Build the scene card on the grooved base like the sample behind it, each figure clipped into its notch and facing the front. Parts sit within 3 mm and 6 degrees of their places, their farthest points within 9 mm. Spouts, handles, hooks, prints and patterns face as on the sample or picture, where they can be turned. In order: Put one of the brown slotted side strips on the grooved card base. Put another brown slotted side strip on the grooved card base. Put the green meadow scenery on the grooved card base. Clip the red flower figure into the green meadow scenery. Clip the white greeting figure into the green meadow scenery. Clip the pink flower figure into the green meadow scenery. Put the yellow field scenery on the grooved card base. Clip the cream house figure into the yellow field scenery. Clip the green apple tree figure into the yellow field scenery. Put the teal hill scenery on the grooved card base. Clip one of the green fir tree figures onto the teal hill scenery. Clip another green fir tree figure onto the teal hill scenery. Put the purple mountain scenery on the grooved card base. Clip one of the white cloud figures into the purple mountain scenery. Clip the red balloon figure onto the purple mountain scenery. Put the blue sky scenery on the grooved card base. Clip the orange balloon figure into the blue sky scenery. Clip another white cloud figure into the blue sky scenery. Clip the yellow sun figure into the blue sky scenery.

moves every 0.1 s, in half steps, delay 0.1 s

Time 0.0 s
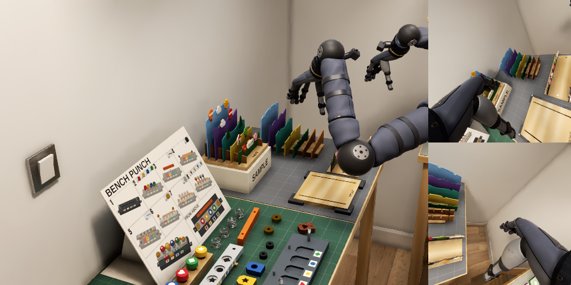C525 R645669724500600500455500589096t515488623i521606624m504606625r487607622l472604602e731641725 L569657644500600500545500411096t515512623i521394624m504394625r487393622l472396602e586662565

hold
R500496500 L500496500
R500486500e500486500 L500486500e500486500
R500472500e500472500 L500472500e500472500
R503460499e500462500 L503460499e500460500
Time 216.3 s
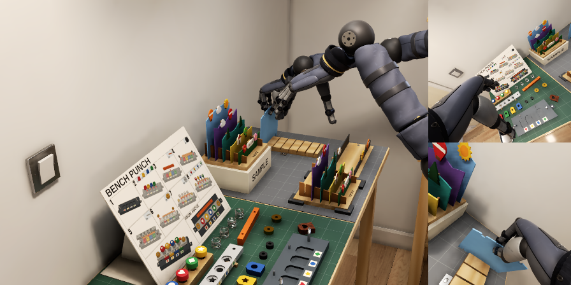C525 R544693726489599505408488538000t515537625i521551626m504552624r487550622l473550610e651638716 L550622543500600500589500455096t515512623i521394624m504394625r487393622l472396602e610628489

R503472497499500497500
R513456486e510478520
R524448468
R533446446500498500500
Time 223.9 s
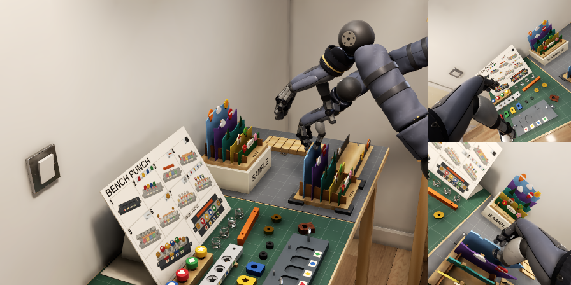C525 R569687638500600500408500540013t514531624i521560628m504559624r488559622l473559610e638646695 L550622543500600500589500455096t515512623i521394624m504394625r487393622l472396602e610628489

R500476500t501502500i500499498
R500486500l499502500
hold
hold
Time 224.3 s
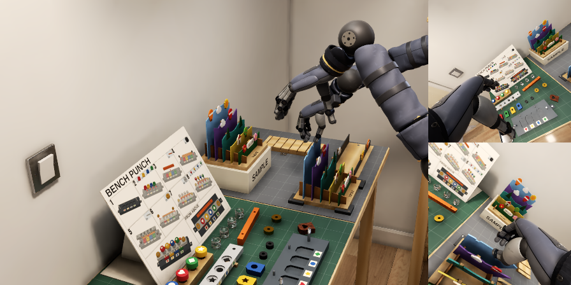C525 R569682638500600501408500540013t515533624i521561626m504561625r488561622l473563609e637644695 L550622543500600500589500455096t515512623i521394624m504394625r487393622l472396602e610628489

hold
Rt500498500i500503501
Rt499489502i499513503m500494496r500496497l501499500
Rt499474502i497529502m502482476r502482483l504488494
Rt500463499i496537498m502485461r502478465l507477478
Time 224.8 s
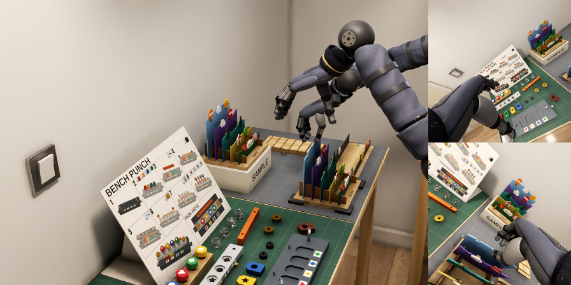C525 R569682638500600500408500540022t515526626i521570628m504556622r488558619l473563609e637644695 L550622543500600500589500455096t515512623i521394624m504394625r487393622l472396602e610628489

Rt501467496i495530495m502493463r501486456l506477460
Rm500502478r500498466l502490461
Rt500491498m500500489r500501485
Rr501500496l500501494
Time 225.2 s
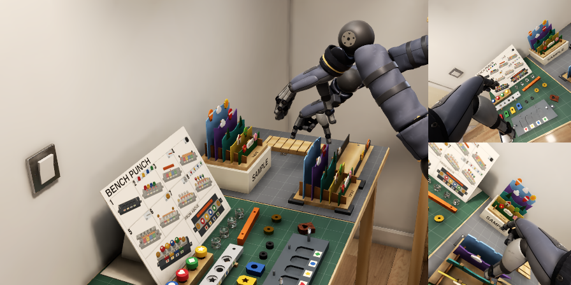C525 R569682638500600500408500540071t515489623i515605624m506545578r490540570l479538565e637644695 L550622543500600500589500455096t515512623i521394624m504394625r487393622l472396602e610628489

Rr501500498l501500498
R506496506t500514502i500485502m500500499r500501497l500501498
R514486515t500512502i500481502
R531486532500502500500t500512501i500485501l500500499
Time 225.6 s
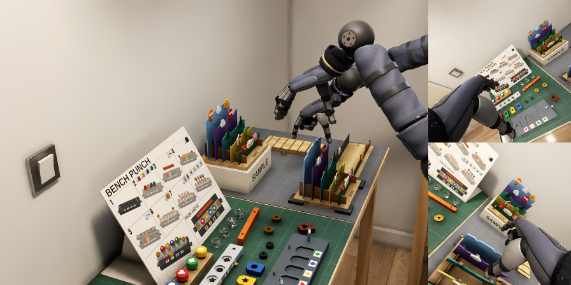C525 R570681639500600500408500540060t515495625i515596625m506543575r490540567l479539560e637644696 L550622543500600500589500455096t515512623i521394624m504394625r487393622l472396602e610628489

R553496550t500510500i500488500e536498555
R565508564t500509499i500488500
R571516572t500509499i500488500
R572522573499502497500t500510500i500488500
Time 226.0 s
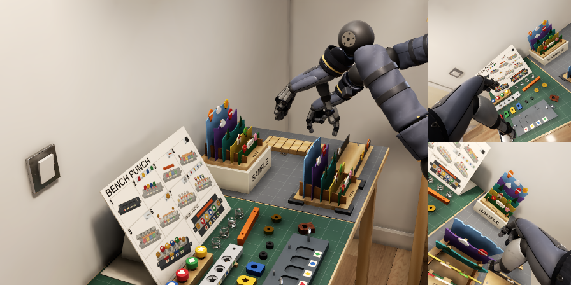C525 R582681650500600500409500540038t515508624i515579625m506544575r490540566l479539560e645644707 L550622543500600500589500455096t515512623i521394624m504394625r487393622l472396602e610629489

R571526570t500511500i500488500
R572530569500502500500t500510500i500495500e587498561
R571532570t500510500i500495500
R571532570500502500500t500510500
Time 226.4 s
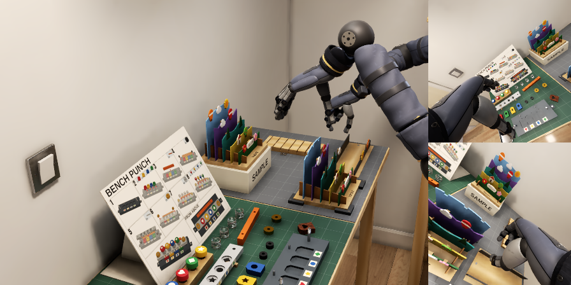C525 R598687666500600500409500542020t515521624i515568626m506543574r490540566l479539560e664645721 L550622543500600500589500455096t515512623i521394624m504394625r487393622l472396602e610628489

R571534570t500501500i500494499m500500499r500500499l500500499
R569536570t500502500i500499500m501500500
R570538568500502500500t500502499i500497499m501500500e601470532
R568540567t501508498i501494498m500500499r500500499l500500499e599462527
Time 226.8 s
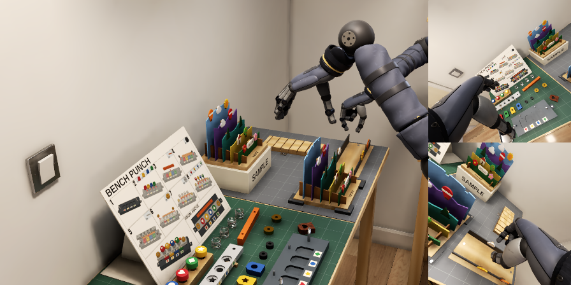C525 R613695682500600500410500543013t515526624i516564625m507543574r490540566l478539559e687643732 L550622543500600500589500455096t515512623i521394624m504394625r487393622l472396602e610629489

R568542567500502500500t500501500i499500500m499500500r500500501l501500500
R565544564t500503500i500498500m499500499r500501500
R560544560t500506499i501495499m500500497r500500497l500501498
R547540548t500500501i500503501m500500501r500500501l500500501
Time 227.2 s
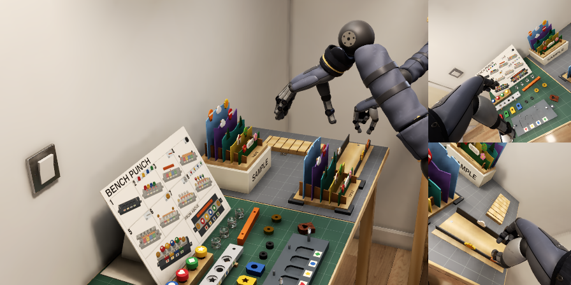C525 R628704696500600500410500544006t515530624i516560625m506543573r490540565l479539559e708635736 L550622543500600500589500455096t515512623i521394624m504394625r487393622l472396602e610628489

R530534529r500500501l500500501
R514522515i499506501r500500502
R504512506
R501504503
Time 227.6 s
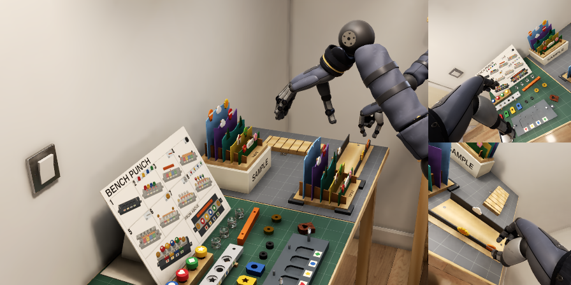C525 R634710702500600500410500544009t515530625i516564625m506544575r490540566l479539559e717631736 L550622543500600500589500455096t515512623i521394624m504394625r487393622l472396602e610628489

hold
hold
R500500500
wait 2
R496514501
R494528500
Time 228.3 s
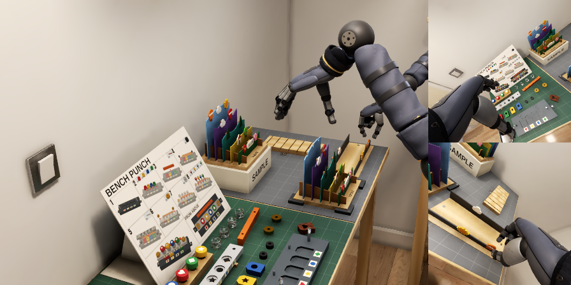C525 R634711702500600500410500544009t515530625i516564625m506544575r490540566l479539559e717631736 L550622543500600500589500455096t515512623i521394624m504394625r487393622l472396602e610628489

R494538500
R495542503t500506500i500496500
R497536501t500507500
R500526500t500506499i500495500
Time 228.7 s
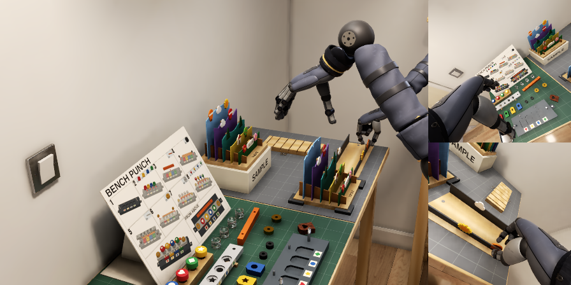C525 R632719703500600500410500544005t515532625i516562625m506543575r490540566l479539559e715636735 L550622543500600500589500455096t515512623i521394624m504394625r487393622l472396602e610628489

R503514499t499506499i500495500
Rt500501500i501495500
R500500500i500499500
Rt501504498i501495498m500500499r500500499
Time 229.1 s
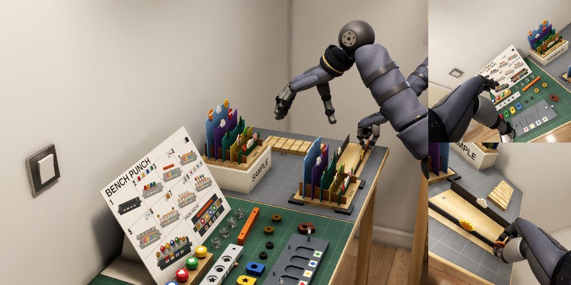C525 R633722702500600500410500544000t515536625i516558626m506543575r490540566l479539559e714637734 L550622543500600500589500455096t515512623i521394624m504394625r487393622l472396602e610628489

R500498500t501509497i501491497m500500497r500500497l500500497
R498484499t501512496i502489496l501500497
R494466494m500500497r500500497e494484506
R477452475m500500497r500500497l501501498
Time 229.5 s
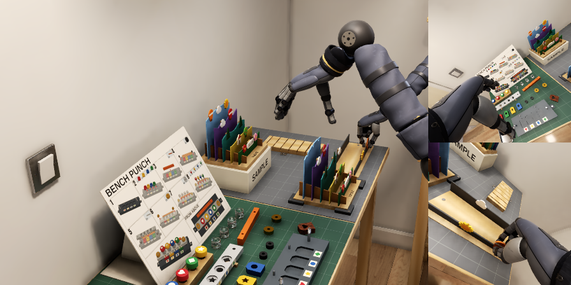C525 R632720702500600500410500544000t515537624i516557625m506544572r490540563l479539557e714637734 L550622543500600500589500455096t515512623i521394624m504394625r487393622l472396602e610628489

R460446455m500500497l501500498
R445446439502500501500m500500497r500500497l500500498
R439448431502502501500
R436452428m500500497r500501497l500500498e407538481
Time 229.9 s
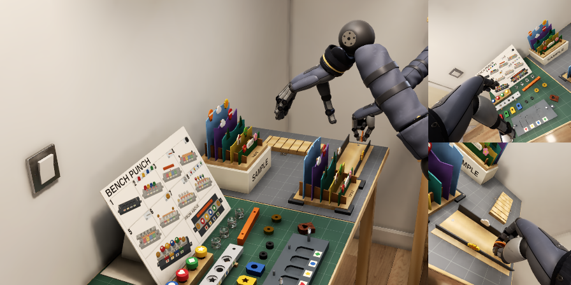C525 R623708692499600501410499544000t515537624i516557625m506544568r490540560l479540554e706639734 L550622543500600500589500455096t515512623i521394624m504394625r487393622l472396602e610628489

R434456427501500503500e400532477
R434458427m500500497r500501498l500501498
R434458427502502501500
R433460424m500501497r499501499
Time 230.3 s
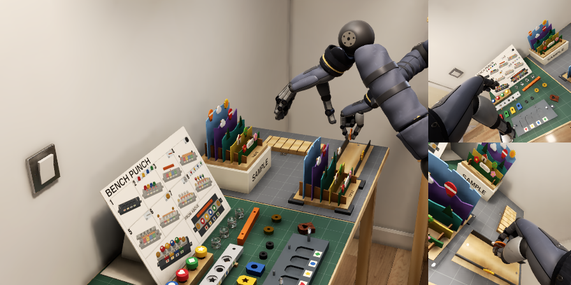C525 R608698675498600501411498545000t515537624i516557625m506544565r490541557l479540552e685647729 L550622543500600500589500455096t515512623i521394624m504394625r487393622l472396602e610628489

R433464424501500503500e400514447
R433464424r500501499l500501499e403506442
R433466424499502502500e408504435
R431468424501502503500e412500430
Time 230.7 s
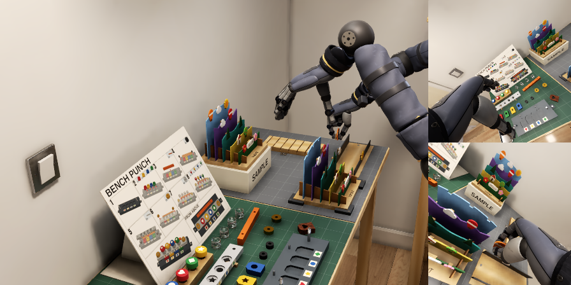C525 R593690659497600502411496545000t515537624i516557625m506545563r490542556l478541551e662651717 L550622543500600500589500455096t515512623i521394624m504394625r487393622l472396602e610628489

R431470424e419494426
R431474422e427490423
R431478422499500502500e434486421
R435486425e442486421
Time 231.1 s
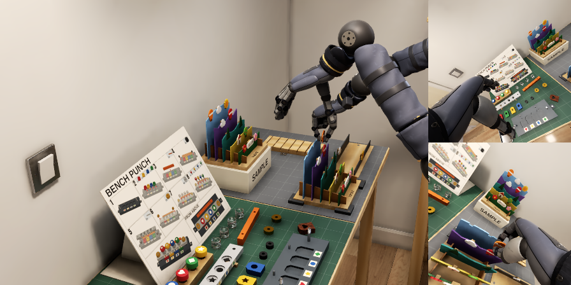C525 R578684641497600503411496546000t515537624i516557625m506545563r490542556l478542551e644649700 L550622543500600500589500455096t515512623i521394624m504394625r487393622l472396602e610628489

R438492433e453488427
R457506454e471492448
R477514475e483490475
R491512490t502511496r499501499e490486492
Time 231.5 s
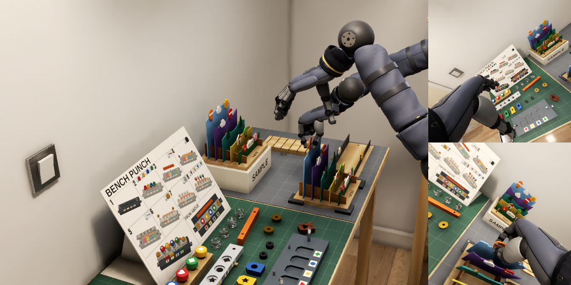C525 R566684628496600503411495546000t515537624i516557625m506545563r490542556l478542551e634647685 L550622543500600500589500455096t515512623i521394624m504394625r487393622l472396602e610628489

R497506497e494488500
Re497492503
hold
hold
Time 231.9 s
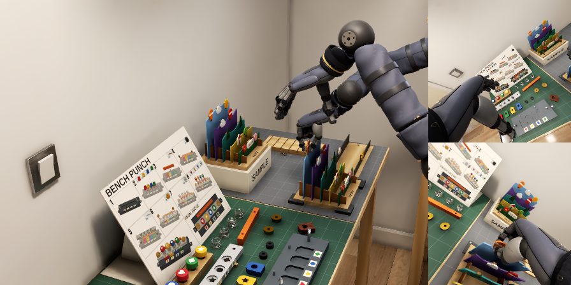C525 R565685628496600503411495546000t516538624i516557625m506545563r490543556l478542551e632644684 L550622543500600500589500455096t515512623i521394624m504394625r487393622l472396602e610629489

hold
hold
hold
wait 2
R504506501499502504500
